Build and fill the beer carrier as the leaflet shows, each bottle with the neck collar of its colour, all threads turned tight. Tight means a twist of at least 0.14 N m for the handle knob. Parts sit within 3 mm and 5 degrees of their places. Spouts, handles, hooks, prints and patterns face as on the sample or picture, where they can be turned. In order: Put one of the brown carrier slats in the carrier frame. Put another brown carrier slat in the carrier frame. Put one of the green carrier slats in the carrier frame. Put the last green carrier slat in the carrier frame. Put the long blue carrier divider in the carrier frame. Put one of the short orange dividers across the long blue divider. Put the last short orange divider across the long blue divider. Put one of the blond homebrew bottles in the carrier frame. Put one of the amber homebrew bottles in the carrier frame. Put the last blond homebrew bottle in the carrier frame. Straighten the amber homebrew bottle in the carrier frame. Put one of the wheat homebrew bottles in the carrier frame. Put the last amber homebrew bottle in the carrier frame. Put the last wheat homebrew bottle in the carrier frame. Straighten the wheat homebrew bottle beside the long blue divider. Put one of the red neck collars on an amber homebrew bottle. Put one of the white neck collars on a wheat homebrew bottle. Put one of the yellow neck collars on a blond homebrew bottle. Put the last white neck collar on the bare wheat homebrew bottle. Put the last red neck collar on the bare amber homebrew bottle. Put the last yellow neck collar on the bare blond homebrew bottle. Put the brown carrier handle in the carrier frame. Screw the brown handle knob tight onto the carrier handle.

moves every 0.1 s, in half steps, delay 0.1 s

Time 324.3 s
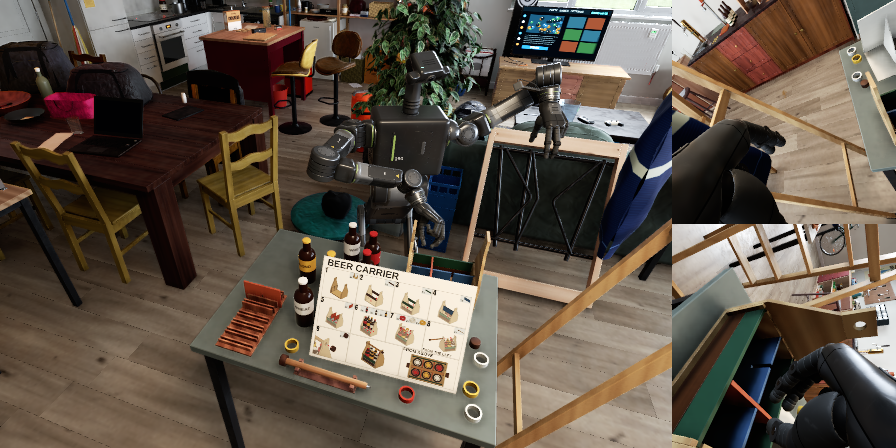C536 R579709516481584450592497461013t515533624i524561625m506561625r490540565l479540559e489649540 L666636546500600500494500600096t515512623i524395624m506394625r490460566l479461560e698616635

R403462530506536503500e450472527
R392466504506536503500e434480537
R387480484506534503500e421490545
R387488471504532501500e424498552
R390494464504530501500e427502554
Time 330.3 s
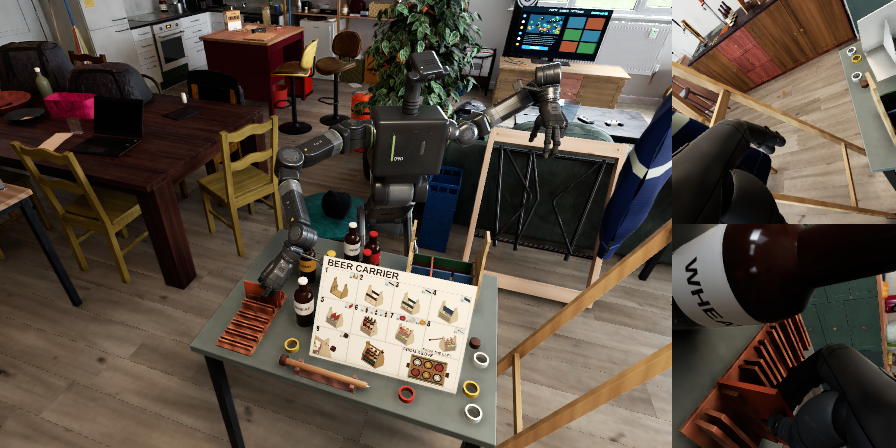C536 R448732477453584528468513406002t515538624i524555626m506554625r490540560l479540554e460660558 L666635546500600500494500600096t515512623i524395624m506394625r490460566l479461560e698616635

R500476502r500501497l500500498
R500458502498498500500
R500442502496498499500
R502438502496498501500t500511497r500501499l500501499
R502446502496498501500e491472509
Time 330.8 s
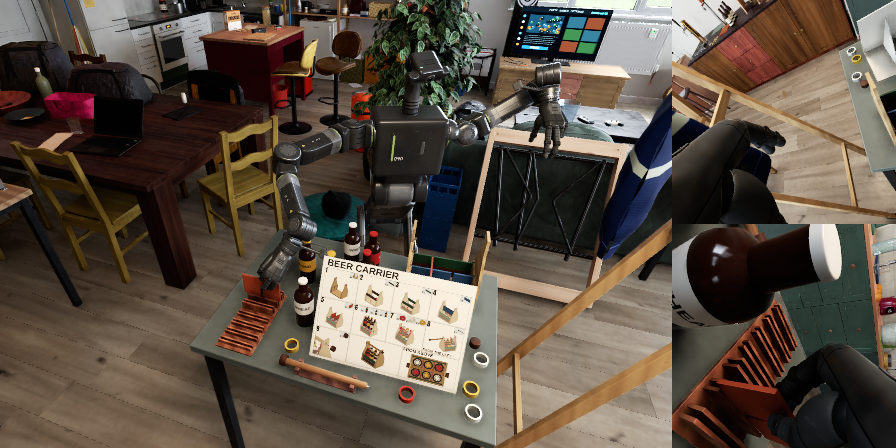C536 R447723477453585526469511406002t515538624i523555626m506554625r490541557l479540552e457657560 L666635546500600500494500600096t515512623i524395624m506394625r490460566l479461560e698616635

R500464500e495480505
Rr499501499l500501499
hold
hold
hold
R520490505500492500500
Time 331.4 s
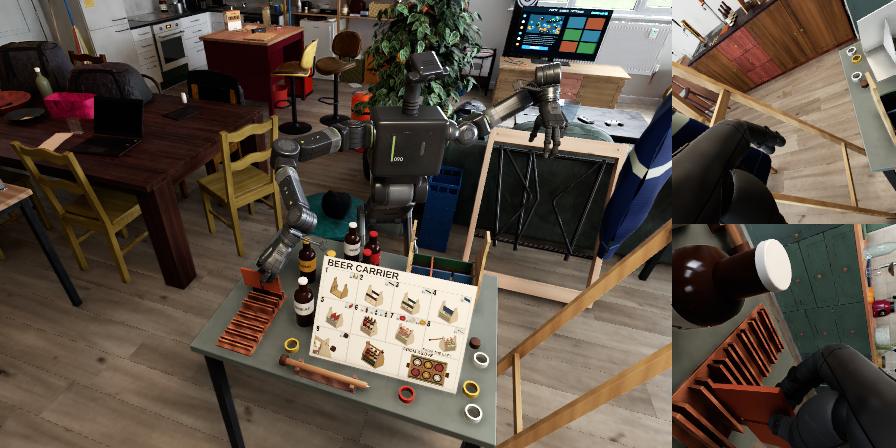C536 R448717477453585524470510405002t514538624i523555626m506555626r490543556l478542551e456653562 L666635546500600500494500600096t515512623i524395624m506394625r490460566l479461560e698616635

R543482510500484500500
R573474513498478500500
R593470514498474500500
R608468510498470500500e502482500
R613472504498468500500e509482491
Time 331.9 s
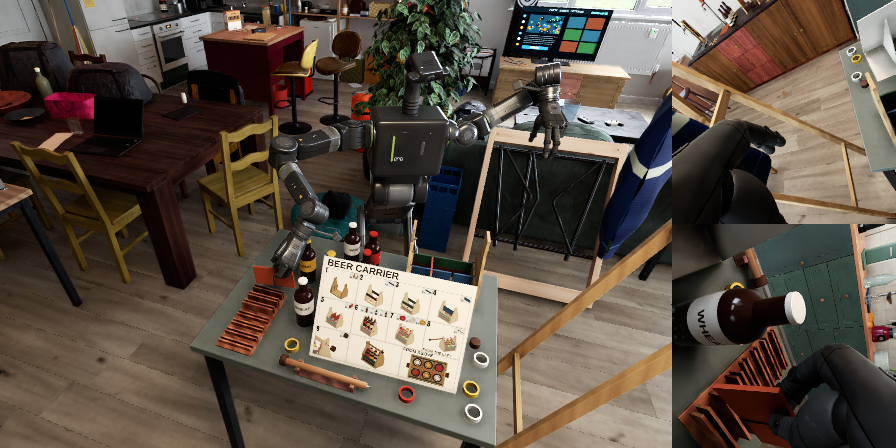C536 R461712479450585516484509402002t514538624i523555626m506555626r490543556l478542551e454652564 L666635546500600500494500600096t515512623i524395624m506394625r490460566l479461560e698616635

R613476500498468500500e516484484
R611480498498468500500e524488477
R612476496498468500500
R614478496500468498500
R614480496500468498500
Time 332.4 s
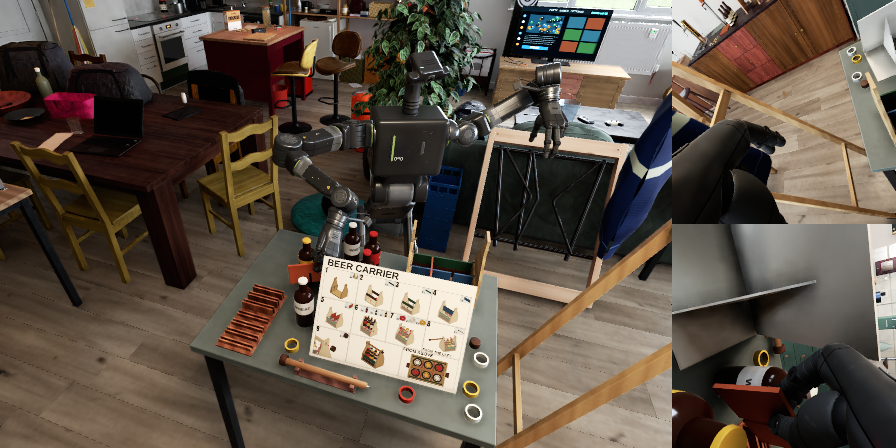C536 R491706478447585499513507401002t514538624i523555626m506555626r490543556l478542551e459648559 L666635546500600500494500600096t515512623i524395624m506394625r490460566l479461560e698616635

R612480494498468500500e543490468
R612482494498470500500e545488466
R612482494498470498500e549486467
R612484496498470498500e551492467
R609484498496470499500e553492469
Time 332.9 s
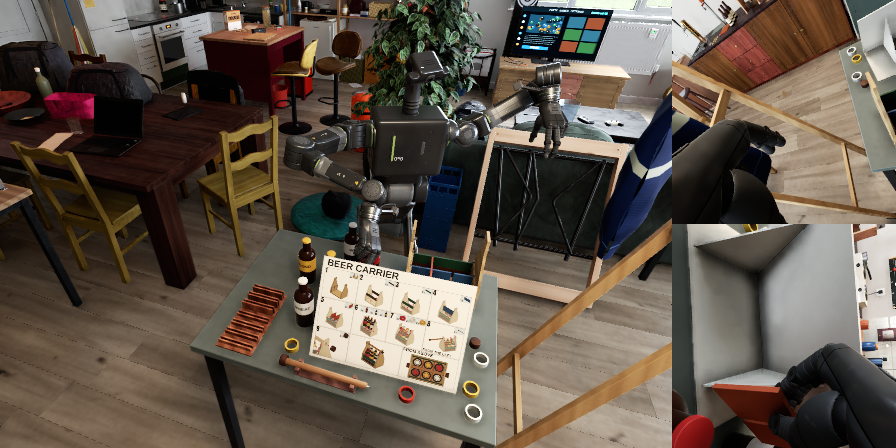C536 R521701476450585483541506409002t514538624i523555626m506555626r490543556l478542551e471645550 L666635546500600500494500600096t515512623i524395624m506394625r490460566l479461560e698616635

R611488500498470500500e557492470
R613488502498470498500e561494471
R612492508498470498500e561500472
R609498516498470500500e554504478
R606502524496468499500e551504481
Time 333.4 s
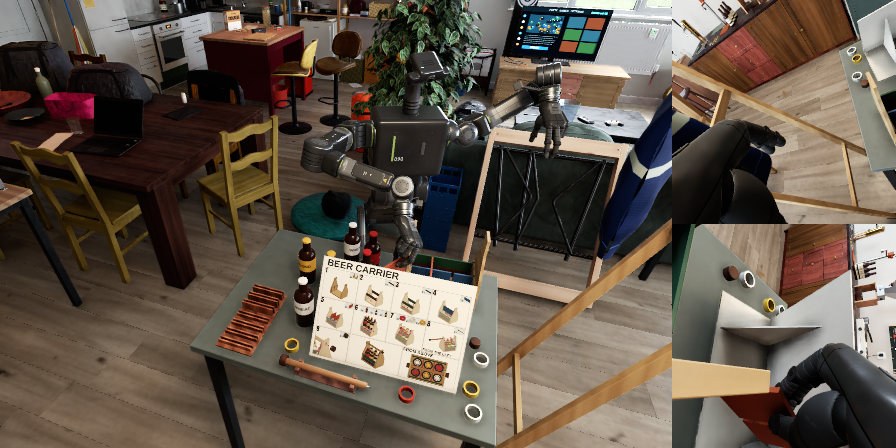C536 R549699475457585470562504422002t514538624i523555626m506555626r490543556l478542551e486644542 L666635546500600500494500600096t515512623i524395624m506394625r490460566l479461560e698616635

R605504531496466497500e549504485
R603508543498466498500e546504487
R599510553498468498500e550506487
R594514562498468500500e542508490
R587512565498468500500e542506492
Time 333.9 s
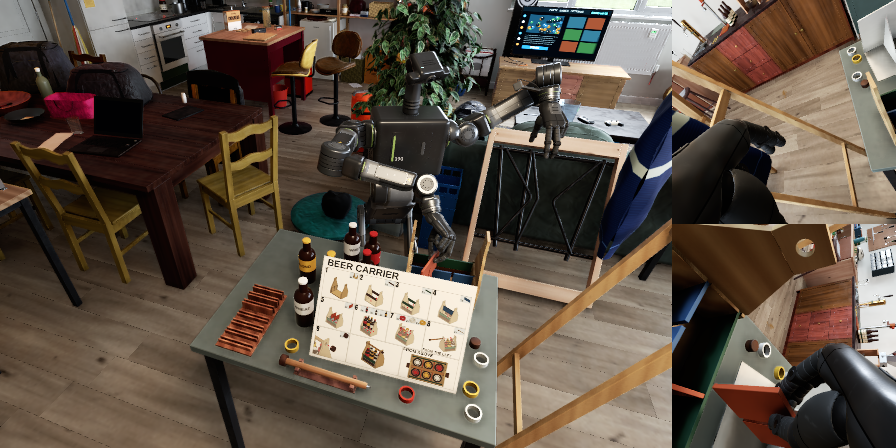C536 R580701484469584456584502445002t514538624i523555626m506555626r490543556l478542551e499645538 L666635546500600500494500600096t515512623i524395624m506394625r490460566l479461560e698616635

R579516570498468500500
R569516567498468498500
R547518549498474498500
R526516530498482498500
R510510514500490500500
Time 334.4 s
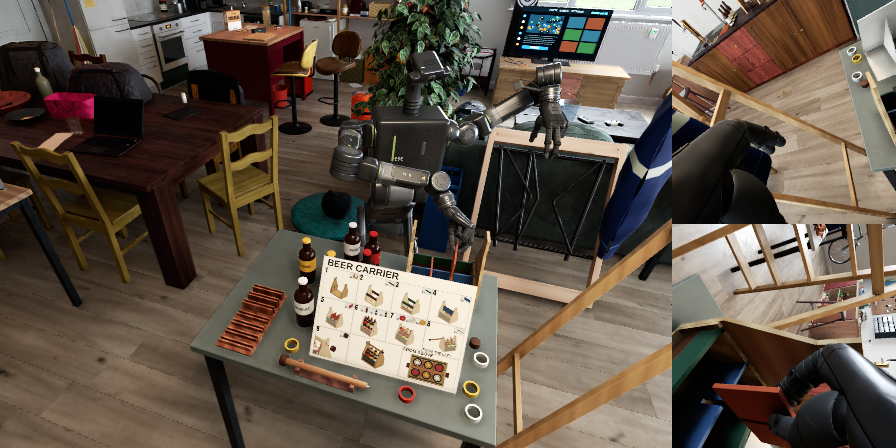C536 R601705500483584448595501470002t514538624i523555626m506555626r490543556l478542551e508648536 L666635546500600500494500600096t515512623i524395624m506394625r490460566l479461560e698616635

hold
R498498500
hold
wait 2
R496498501
R494498501
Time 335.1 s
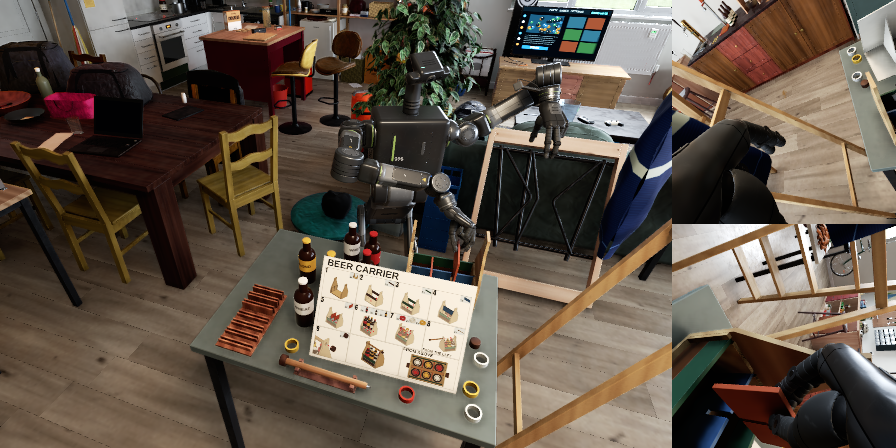C536 R602706501485584447597501474002t514538624i523555626m506555626r490543556l478542551e509649536 L666635546500600500494500600096t515512623i524395624m506394625r490460566l479461560e698616635

hold
hold
Ri499495498m499494496
hold
R498502502
R500510502498500498500
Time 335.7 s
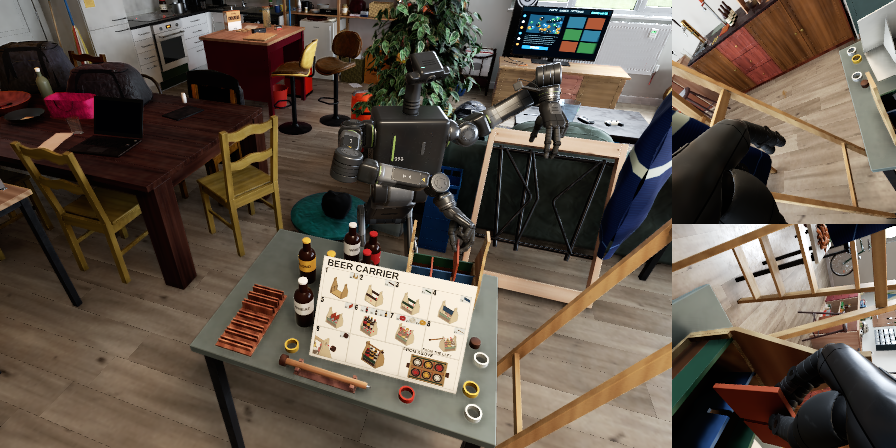C536 R602706501485584447597501474002t514538624i523555626m506555625r490543556l478542551e508649536 L666635546500600500494500600096t515512623i524395624m506394625r490460566l479461560e698616635

R499516504
R497518504
R498514502498500500500
R498508502
R498504502
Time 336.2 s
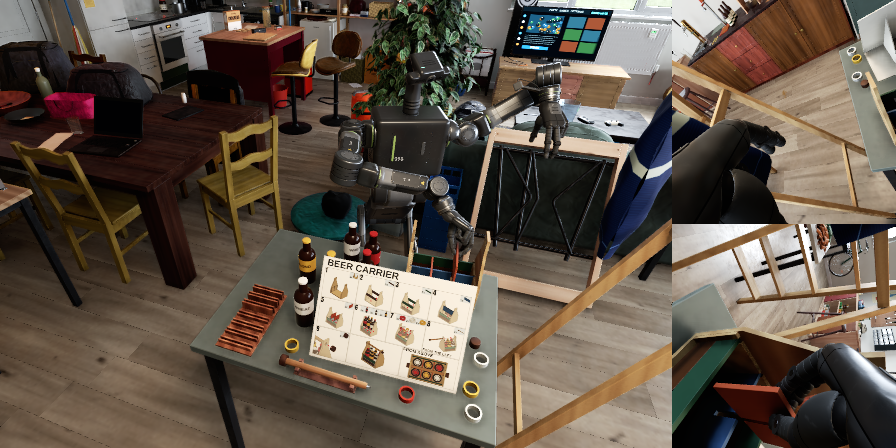C536 R602710502486583446597500474002t514538624i523555626m505555625r490543556l478542551e508652536 L666635546500600500494500600096t515512623i524395624m506394625r490460566l479461560e698616635

R498502502
R498502502
R500502500
R500502500
R498502500
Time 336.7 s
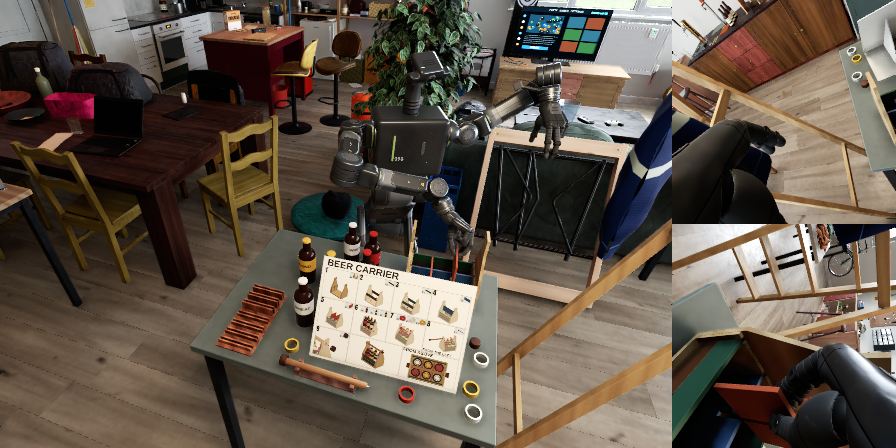C536 R602712502486583446597500474002t514538624i523555626m505555625r490543556l478542551e509653536 L666635546500600500494500600096t515512623i524395624m506394625r490460566l479461560e698616635

R496502501
hold
Rt501510496m500495498
R498498500
hold
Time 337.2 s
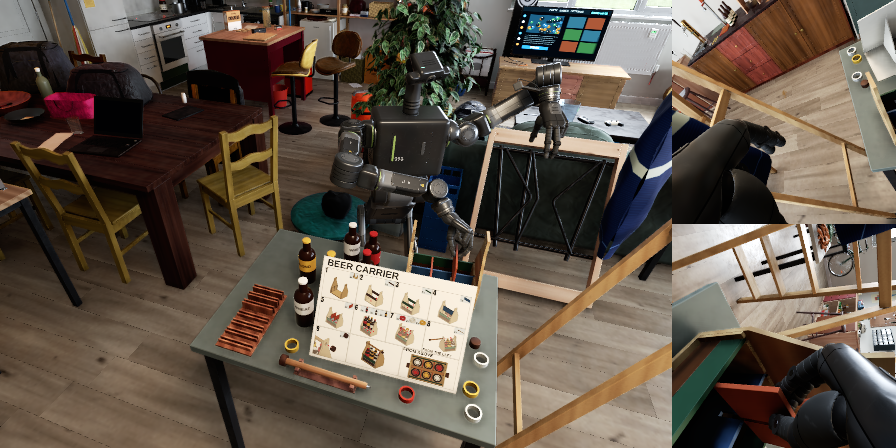C536 R602712502486583446597500474002t514538624i523555626m506555625r490543556l478542551e508653536 L666635546500600500494500600096t515512623i524395624m506394625r490460566l479461560e698616635

R498504500
R498514502502500500500
R498522502e508506499
R500526500
R500524500502498500500
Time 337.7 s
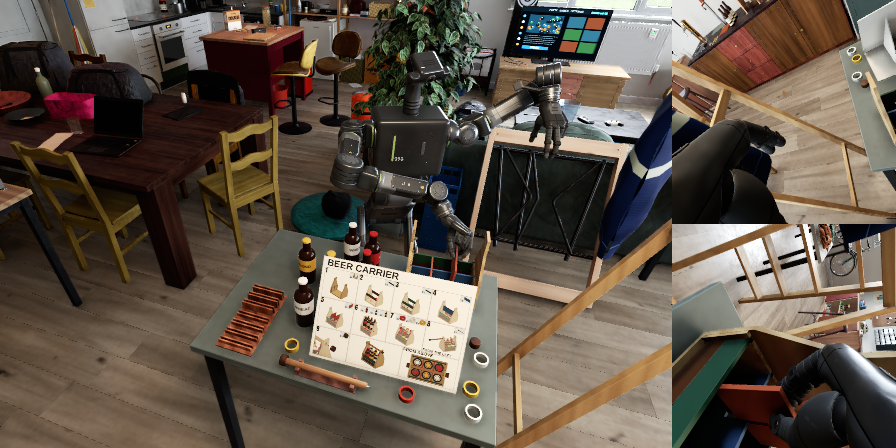C536 R602715502485583447597501474002t514538624i523555626m506555625r490543556l478542551e509654536 L666635546500600500494500600096t515512623i524395624m506394625r490460566l479461560e698616635

R498524502
R496518501502500502500
R494510499
R498504500500500500500
R500502502
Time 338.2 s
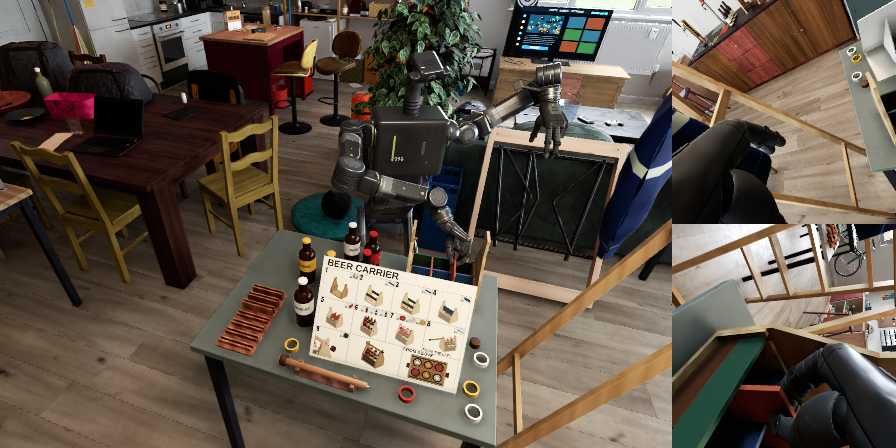C536 R602721502485584448597502475002t514538624i523555626m506555625r490543556l478542551e510657535 L666635546500600500494500600096t515512623i524395624m506394625r490460566l479461560e698616635

hold
R500500500
R500502498
R498504500
hold
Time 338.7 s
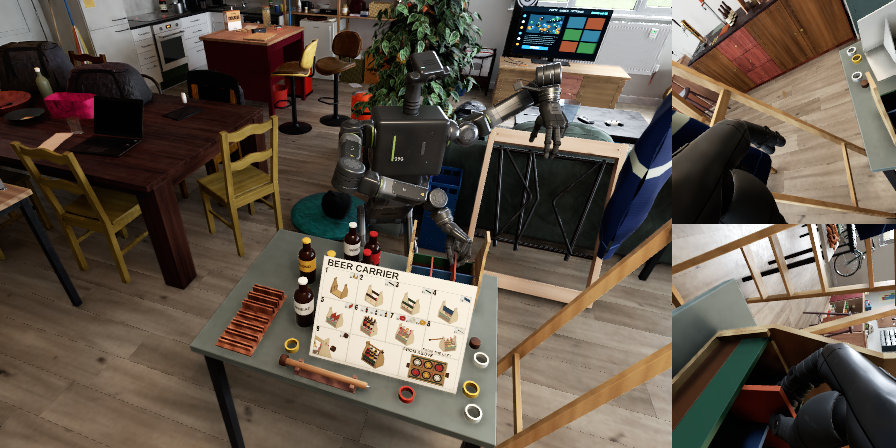C536 R602722502485584448597502475002t514538624i523555626m506555625r490543556l478542551e510658535 L666635546500600500494500600096t515512623i524395624m506394625r490460566l479461560e698616635

R496500501
hold
R498498502
hold
hold
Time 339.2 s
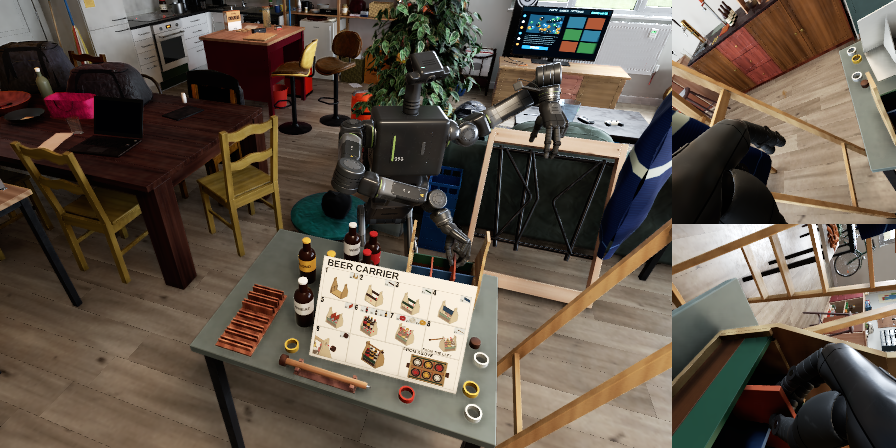C536 R602722502485584448597502475002t514538624i523555626m506555625r490543556l478542551e510658535 L666635546500600500494500600096t515512623i524395624m506394625r490460566l479461560e698616635

R498508502498500498500
R498522502497500495500
R496532501497500495500
R496532501497498495500
R498526502
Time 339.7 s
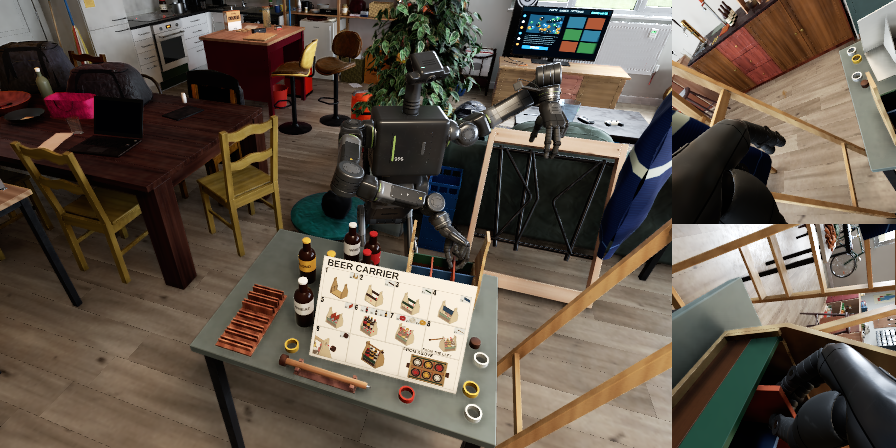C536 R602726502487583446597499475002t514538624i523555626m506555625r490543556l478542551e509663536 L666635546500600500494500600096t515512623i524395624m506394625r490460566l479461560e698616635

R498520502498500498500
R500512502
hold
hold
hold
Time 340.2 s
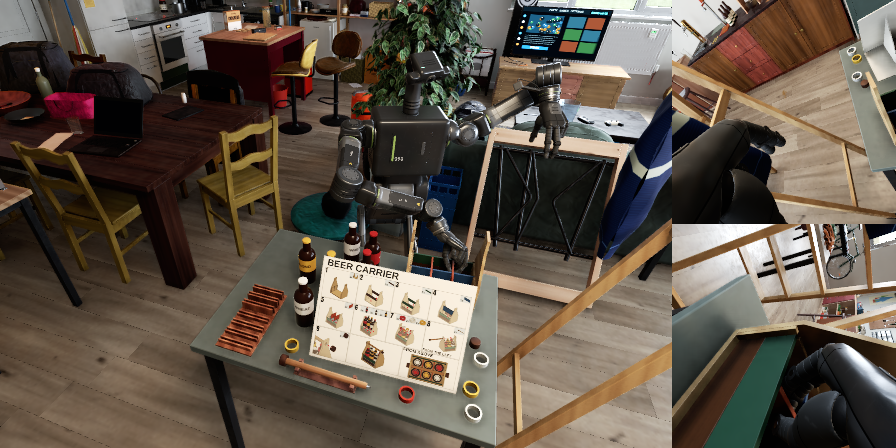C536 R602731502488583445597497475002t514538624i523555626m506555625r490543556l478542551e509667536 L666635546500600500494500600096t515512623i524395624m506394625r490460566l479461560e698616635

Rt501505499i500497499m500497499
Rt501500500i500499500m500499500
Rt500499500i500501500m500501500
Rt500499500i499502500m500502500
Rt500498500i500503500m500503500
Rt500497500i500503500m500503500
Rt500492500i500509500m500509500r500500503l500499503
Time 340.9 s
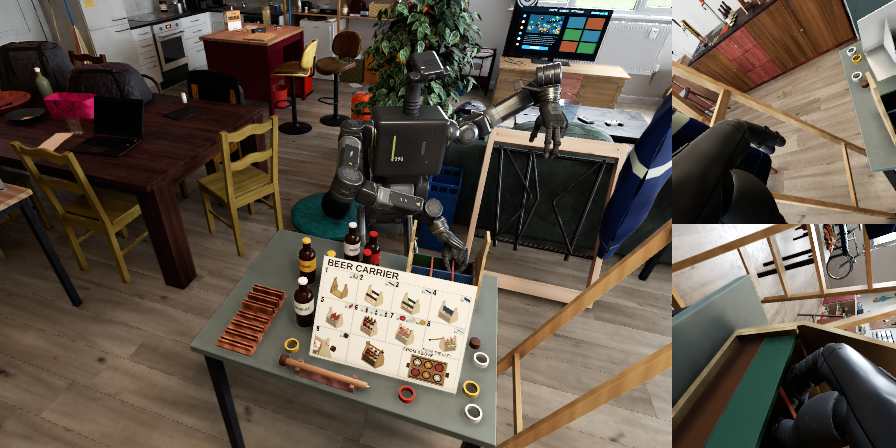C536 R602731502488583445597497475007t514536624i523557626m506558626r490543556l478542551e509667536 L666635546500600500494500600096t515512623i524395624m506394625r490460566l479461560e698616635

Rt501487500i500514500m500513500r500499504
Rt501488500i500513500m500513500r500498507l501498506
hold
Rr500501504l500500503
Rr500500502l500500502
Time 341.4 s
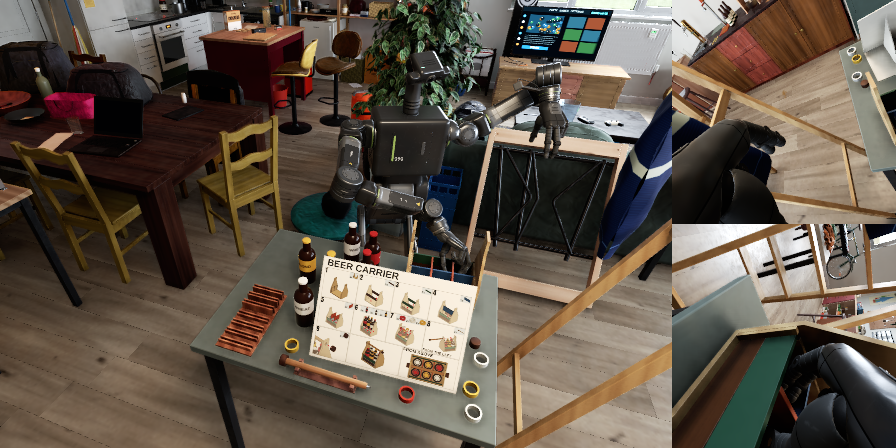C536 R602731502488583445597497475035t515522624i524572626m506572625r490541563l478539557e509667536 L666635546500600500494500600096t515512623i524395624m506394625r490460566l479461560e698616635

Rt500499500r500500502
hold
R498488500l501500501
R496468499r500499501e496474497
R492442499e492452497
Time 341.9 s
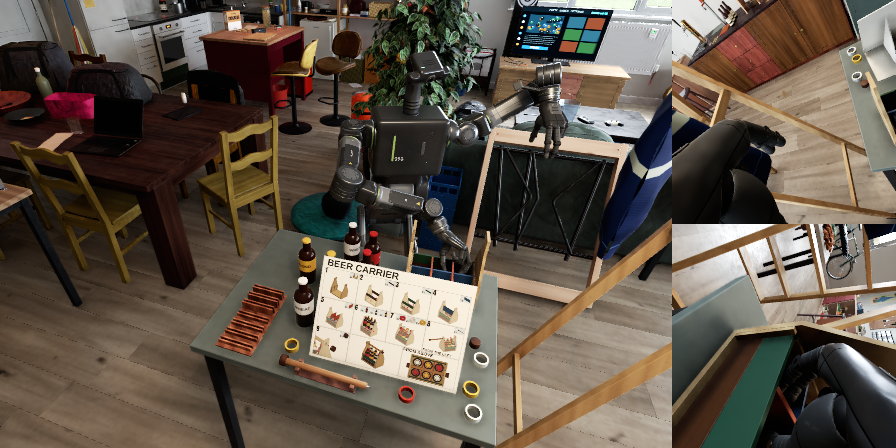C536 R602730502488583445597497475037t515521624i524573626m506573626r490541565l478539559e509667536 L666635546500600500494500600096t515512623i524395624m506394625r490460566l479461560e698616635

R484416498
R473404494
R455398489
R445404488502502500500
R440402485502504498500e443430520 Le500502500
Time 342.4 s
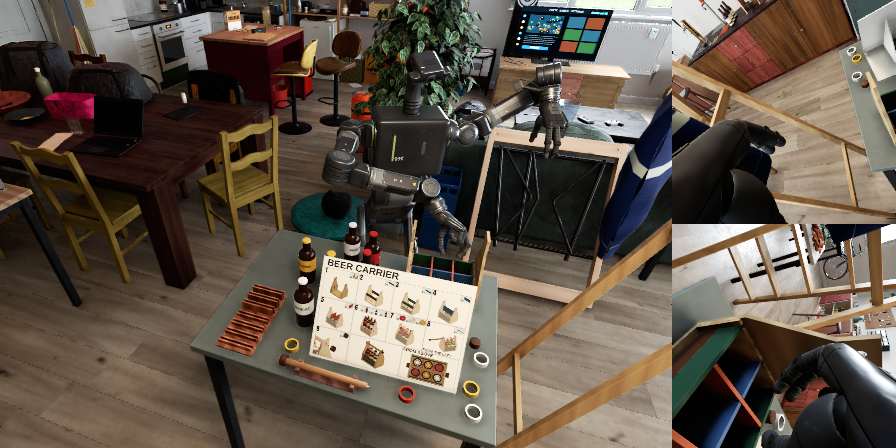C536 R595707500488583445597497475037t515521624i524573626m506573626r490540566l479540559e502652537 L666635546500600500494500600096t515512623i524395624m506394625r490460566l479461560e698616635

R438406485505508497500
R436404483505512495500
R434410484509520493500
R428420483512526490500
R423442487514530488500e449474531
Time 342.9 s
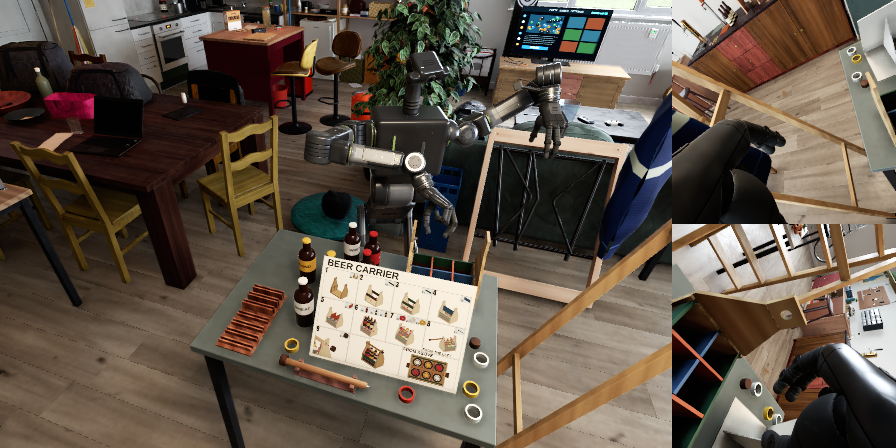C536 R578683497486586451593494464037t515521624i524573626m506573626r490540566l479540559e487637543 L666635546500600500494500600096t515512623i524395624m506394625r490460566l479461560e698616635

R417464488514534488500
R408484491514536488500
R402504492514534488500
R396518493514534488500e431520541
R390526492514534486500e431524546
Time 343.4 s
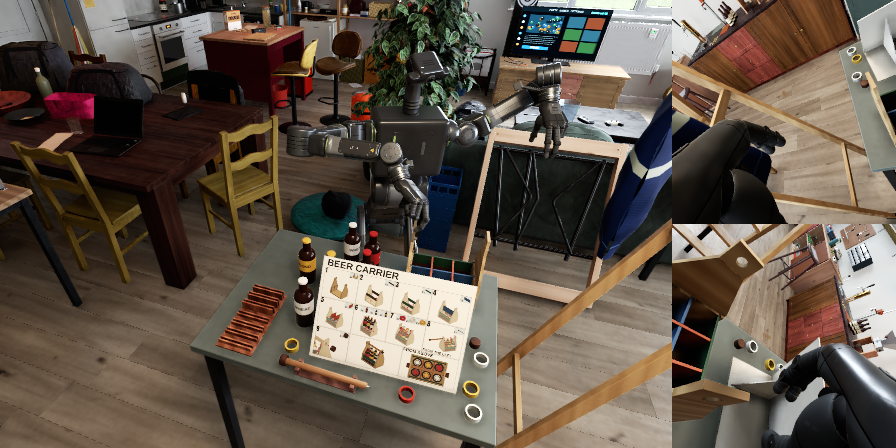C536 R555679495485593467577490437037t515521624i524573626m506573626r490540566l479540559e471636552 L666635546500600500494500600096t515512623i524395624m506394625r490460566l479461560e698616635

R392528492514534486500e434524549
R396530493514532488500e445524546
R396528493514534488500
R394530495514534488500
R392530494514534488500
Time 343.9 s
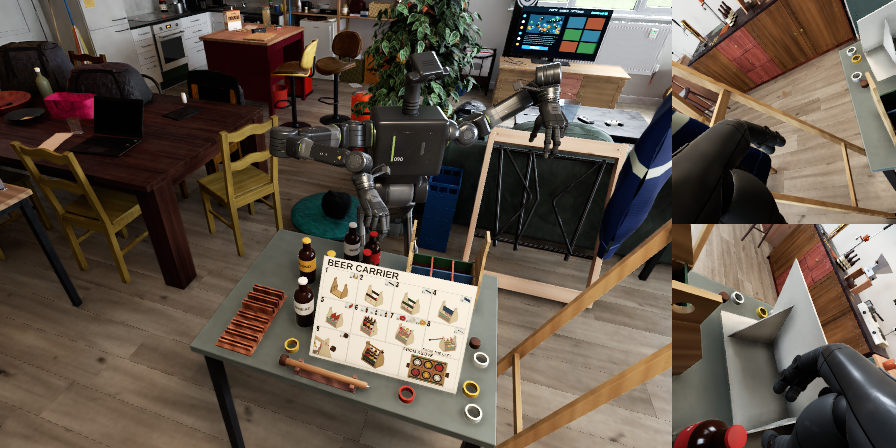C536 R528686494489598483553491416037t515521624i524573626m506573626r490540566l479540559e455642564 L666635546500600500494500600096t515512623i524395624m506394625r490460566l479461560e698616635

R390530494514534488500
R400528493514532488500e467516546
R410528493512530488500e477514535
R432526494509526491500e484508526
R454526495509520493500
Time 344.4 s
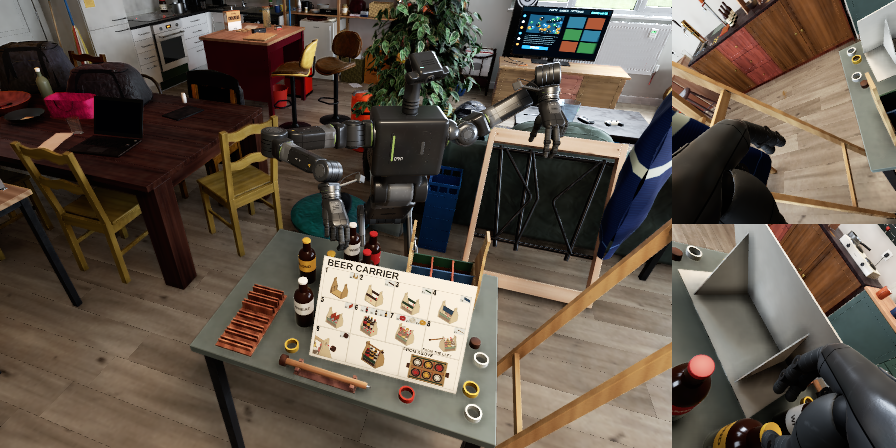C536 R504694493497600496528497404037t515521624i524573626m506573626r490540566l479540559e446648577 L666635546500600500494500600096t515512623i524395624m506394625r490460566l479461560e698616635

R476516497505510497500
hold
R500500500
hold
hold
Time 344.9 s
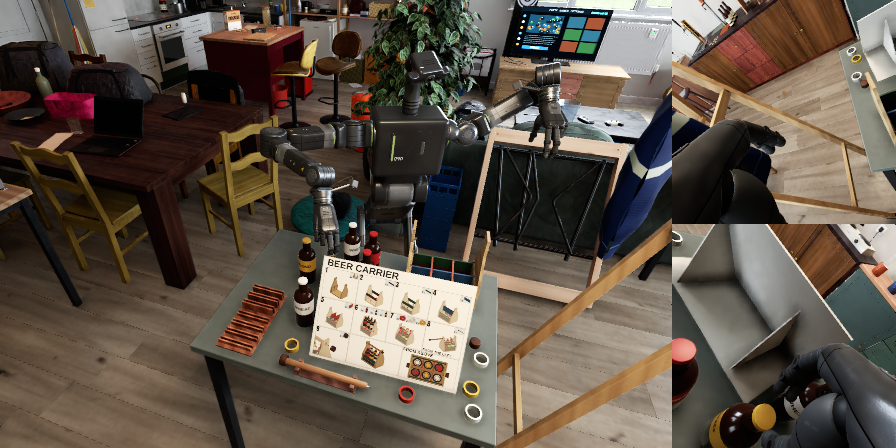C536 R497698492500600500519500402037t515521624i524573626m506573626r490540566l479540559e444649579 L666635546500600500494500600096t515512623i524395624m506394625r490460566l479461560e698616635

hold
hold
R502500498
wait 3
R500514500
R500530500
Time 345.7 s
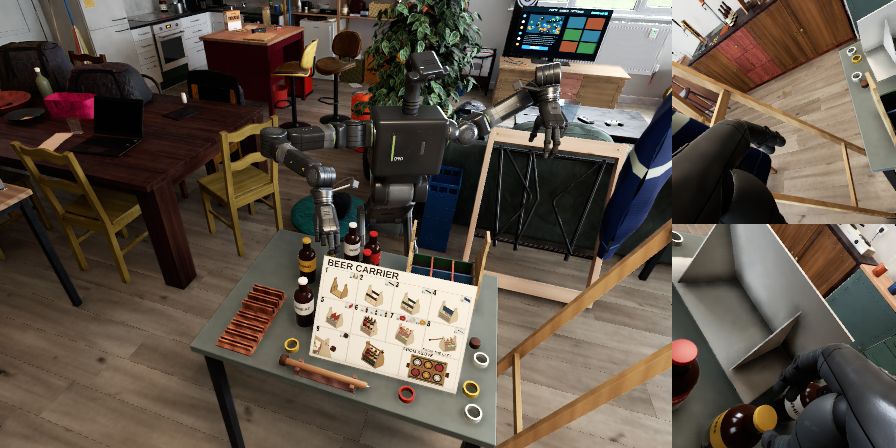C536 R498698492500600500519500402037t515521624i524573626m506573626r490540566l479540559e444649579 L666635546500600500494500600096t515512623i524395624m506394625r490460566l479461560e698616635

R500542500
R498544498
R498538498
R500528500
R502514500
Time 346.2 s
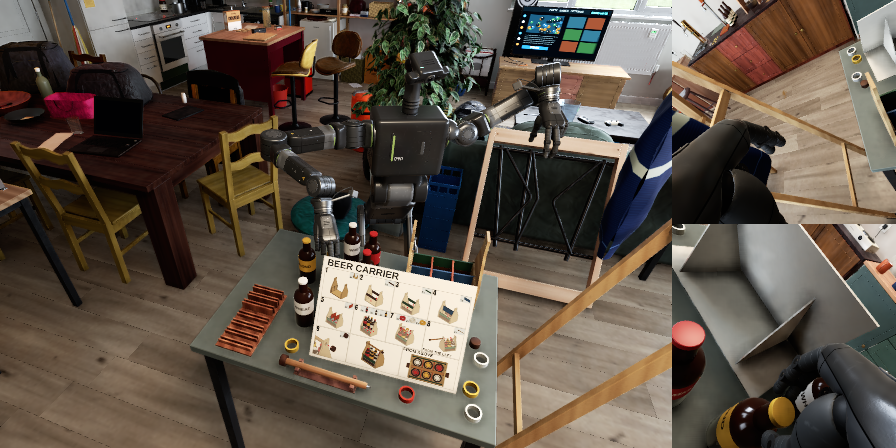C536 R498707492500600500519500402037t515521624i524573626m506573626r490540566l479540559e444652578 L666635546500600500494500600096t515512623i524395624m506394625r490460566l479461560e698616635

R502504500
R500500500
hold
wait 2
Rt500505501i500493500m500495500
Rt500505501
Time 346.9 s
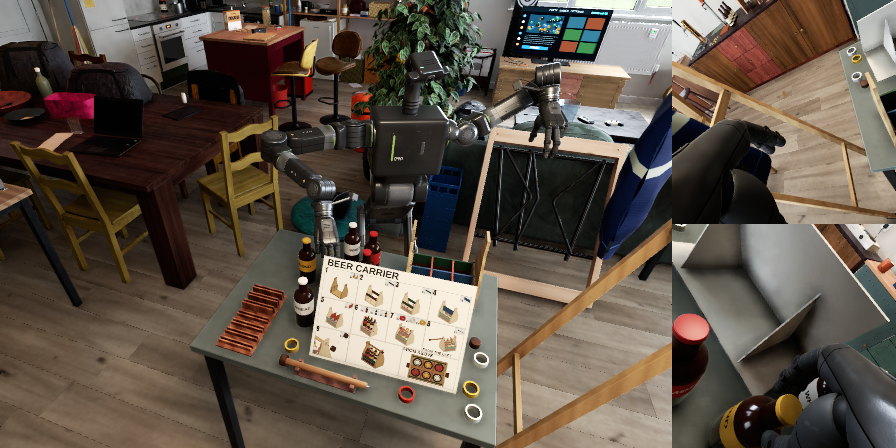C536 R498709492500600500519500402037t515521624i524572626m506573626r490540566l479540559e444653578 L666635546500600500494500600096t515512623i524395624m506394625r490460566l479461560e698616635

Rt500505500i500493500m500495500
Rt500507500i500493500m501495500
Rt500506500i500493500m501495500
Rt500501500i500493500m500495500
Rt500500499i500498499m500494500
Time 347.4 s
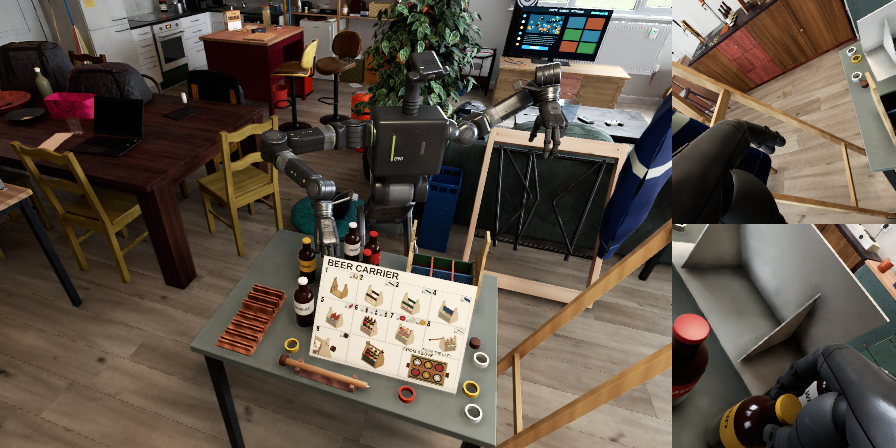C536 R498709492500600500519500402022t515527625i524563627m507565626r490540566l479540559e444653578 L666635546500600500494500600096t515512623i524395624m506394625r490460566l479461560e698616635

Rt500508498i499495498m500498499
Rt501517496i499493497m500496498r500501498l500500499
Rt502522494i498490497m499494497r500500497l500500497
Rt502518495i499491497m499495497l501500497
Rm500494497r500500497
R500494498r500500497l501501498
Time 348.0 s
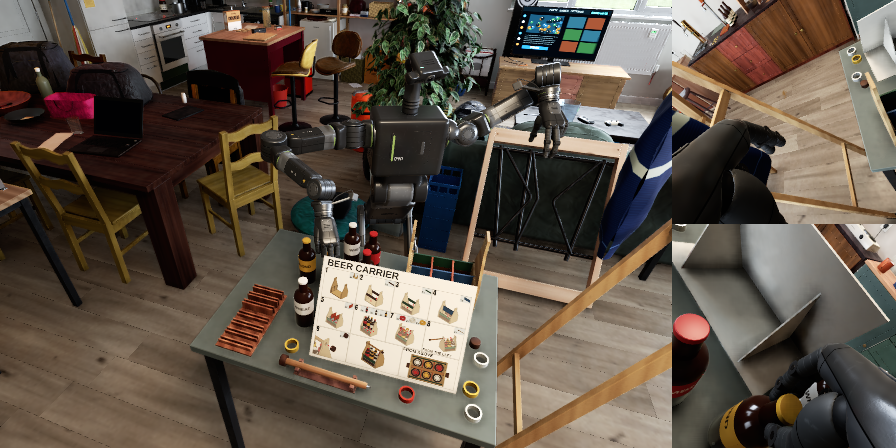C536 R498709492500600500519500402019t514529625i524562626m506563625r490540563l479540557e444653578 L666635546500600500494500600096t515512623i524395624m506394625r490460566l479461560e698616635

R500488498t502516496l500500498
R505476493r500500497l500500498
R516460486t502518495i497490497l500500498
R534450475500500500500t502520494i497489496m499492497r500501497l500501498
R552446459t503522493i497488496l500501498
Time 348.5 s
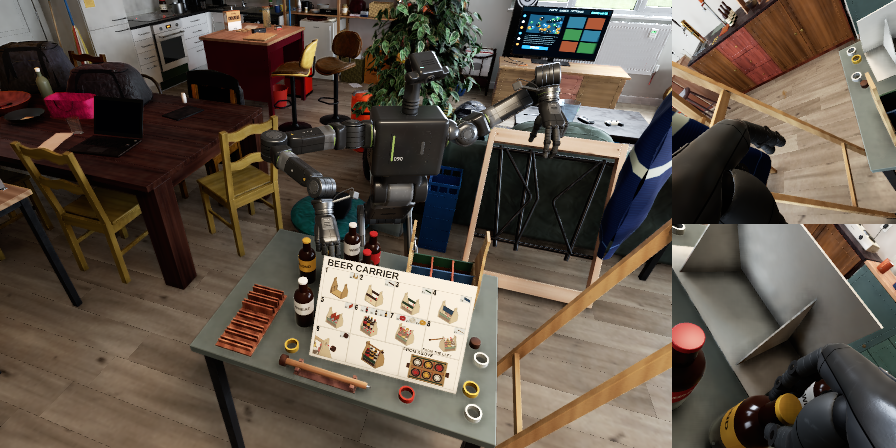C536 R498707491500600500519500402019t515529625i525561626m507563625r490540560l479540554e445652577 L665635546500600500494500600096t515512623i524395624m506394625r490460566l479461560e698616635

R570450450r500501498l500501498e550472435
R582456447500498500500r500501498e558468432
R594460453i498487496l500501499
R597462462498498500500
R599462470498498500500r500502499
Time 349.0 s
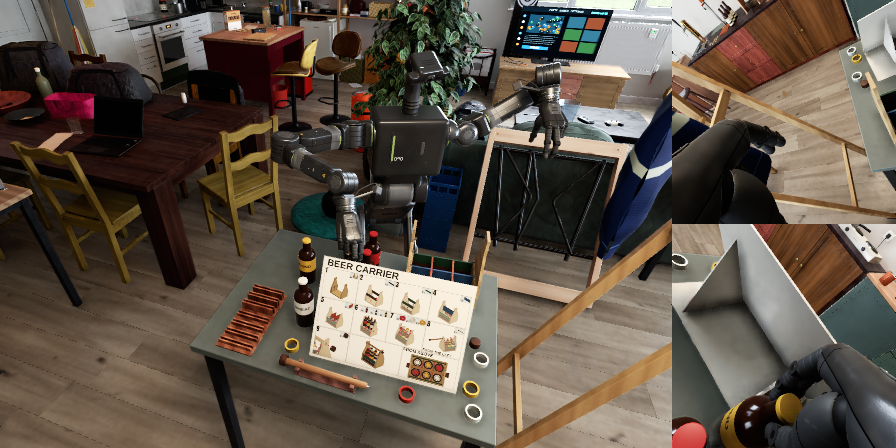C536 R517695479500600501520501402018t514529625i524562626m506563625r490541556l478541551e458645560 L666635546500600500494500600096t515512623i524395624m506394625r490460566l479461560e698616635

R602462479498498500500
R605462487500498500500e575472454
R604464493500496500500e576470461
R605466501e576478465
R606472509498498500500e575484469
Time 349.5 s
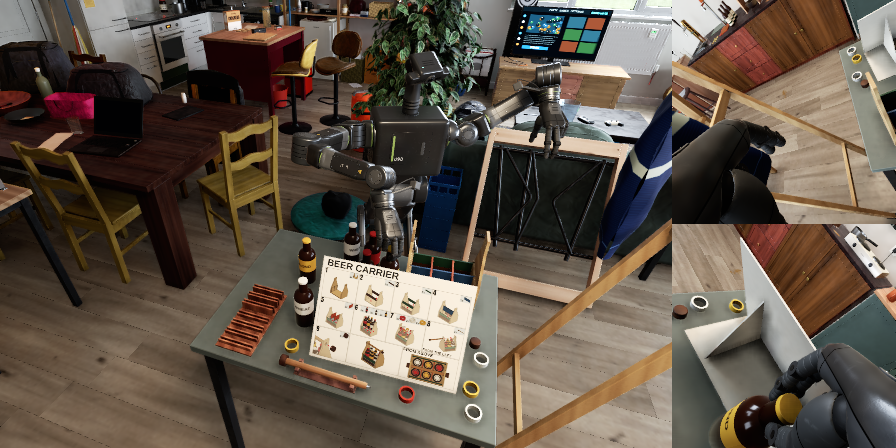C536 R545687473500600501522501403018t514529625i524562626m506563625r490543556l478542551e478640547 L666635546500600500494500600096t515512623i524395624m506394625r490460566l479461560e698616635

R604476521498498500500e572478476
R602482533e569478482
R597484542500498500500e565484485
R594490548e560490489
R582496548500498498500e554490492
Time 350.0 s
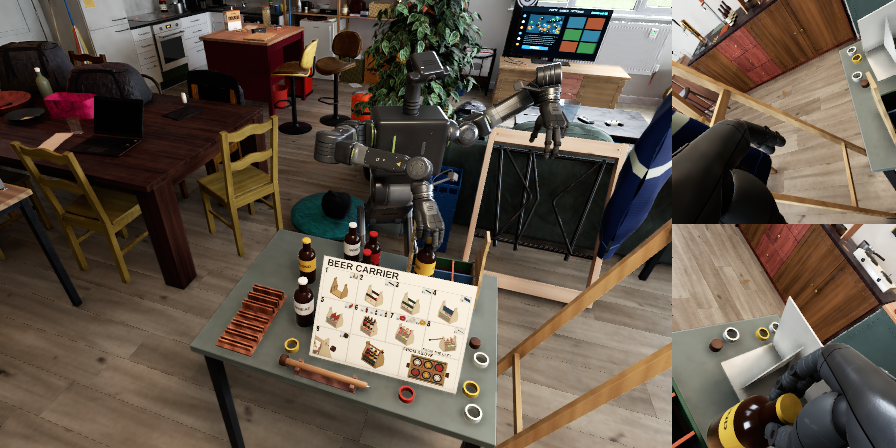C536 R573682478500600500524500403018t514529625i525562626m506563625r490543556l478542551e497635541 L666635546500600500494500600096t515512623i524395624m506394625r490460566l479461560e698616635

R566502546e545492494
R545504535498498500500e535492497
R527506524
R512502512500498500500
hold
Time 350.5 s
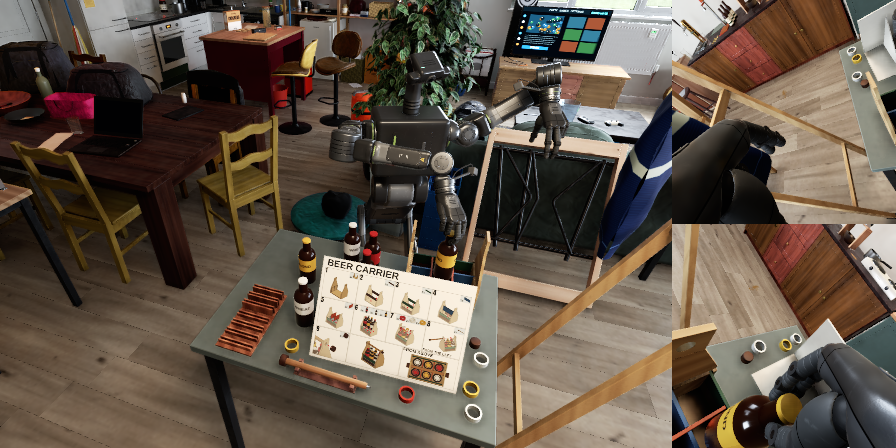C536 R589684488500600500526500403018t514529625i525562626m506563625r490543556l478542551e507633539 L666635546500600500494500600096t515512623i524395624m506394625r490460566l479461560e698616635

hold
hold
hold
Rt504521493i497486495m500491496
R495494503
